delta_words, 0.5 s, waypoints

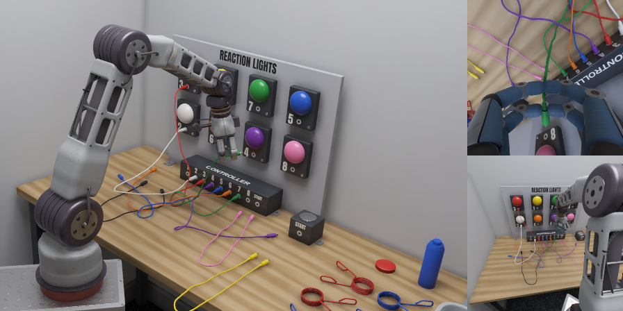R 31 686 1594, 19 98 4, -17 -1 98, 0, tips 18 -7 130, 18 5 130, -18 10 129, -18 -12 129. Base. Camera 893, 3 39 92, 100 -8 0

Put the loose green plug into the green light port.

R right 7 up 66 away 24 tipaway 1 ccw 21 tipright 4t500520483i500469472m500472476r500529477 B500500500
